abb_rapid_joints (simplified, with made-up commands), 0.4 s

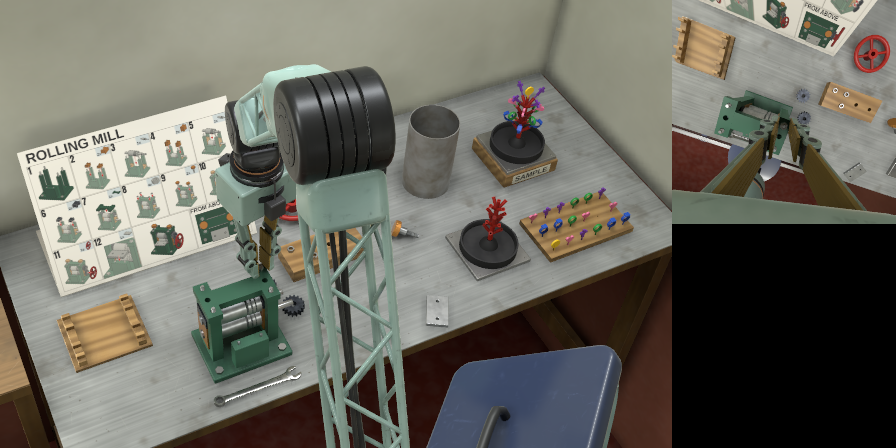R joints 100 21 115 0 43 -20, -80 -623 182, 0 0 -100, -98 -18 0, 21. Torso joints 33. Base. Camera 411 469 1611, -34 -58 -74, -88 47 4
MoveAbsJ [100.0,21.1,115.4,0.0,43.4,-20.5], v10, fine, tool0;
g_MoveTo 21.1;
Set_torso [32.8];
Set_base [0.0,0.0,0.0];

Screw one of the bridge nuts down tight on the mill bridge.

MoveAbsJ [100.0,21.1,115.4,0.0,43.4,-57.2], v10, fine, tool0;
Set_base [0.1,-0.1,0.0];
